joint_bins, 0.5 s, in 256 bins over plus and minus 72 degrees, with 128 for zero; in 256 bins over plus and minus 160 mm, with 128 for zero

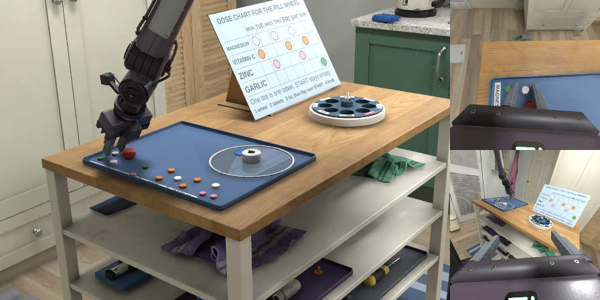R joints -7 48 -6 92 -75 34 165, 356 -198 184, 9 97 -23, 96 -2 28, 110. L joints 41 79 -127 56 16 -2 -35, 250 762 24, 40 42 -82, 72 -69 0, 27. Torso joints 894. Base. Camera -1182 375 564, 93 9 -36, 8 -100 -4

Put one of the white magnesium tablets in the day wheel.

128 128 128 128 128 128 128 255 128 128 128 128 128 128 128 28 128 128 128 128
